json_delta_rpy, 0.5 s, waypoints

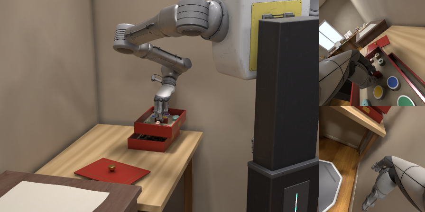R 224 -246 766, -12 -6 -99, 93 35 -13, 104, tips 9 -10 133, 25 112 135, 7 113 135, -11 113 131. L 497 132 915, -9 9 -99, 68 -72 -13, 5, tips 17 -38 134, 26 -59 136, 6 -59 136, -11 -46 60. Base. Camera -1106 1040 1519, 83 -47 -29, -50 -87 -2

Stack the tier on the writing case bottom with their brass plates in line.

{"right": {"position": {"x": 0.0, "y": 0.3, "z": 0.0}, "rotation": {"roll": -0.1, "pitch": -0.1, "yaw": 0.0}, "thumb": {"thumb_x": 0.0, "thumb_y": 0.1, "thumb_z": 0.0}, "index": {"index_x": 0.0, "index_y": -0.1, "index_z": 0.0}, "middle": {"middle_x": 0.0, "middle_y": -0.1, "middle_z": 0.0}, "ring": {"ring_x": 0.0, "ring_y": -0.1, "ring_z": 0.0}}, "left": {"position": {"x": -1.2, "y": -1.9, "z": -6.8}, "rotation": {"roll": 0.1, "pitch": 0.0, "yaw": -1.7}, "grip": 0.00, "thumb": {"thumb_x": 0.0, "thumb_y": -21.0, "thumb_z": -8.0}, "index": {"index_x": -3.0, "index_y": 11.4, "index_z": -4.9}, "middle": {"middle_x": 0.0, "middle_y": 10.2, "middle_z": -5.5}, "ring": {"ring_x": 0.0, "ring_y": 0.8, "ring_z": 0.7}}}
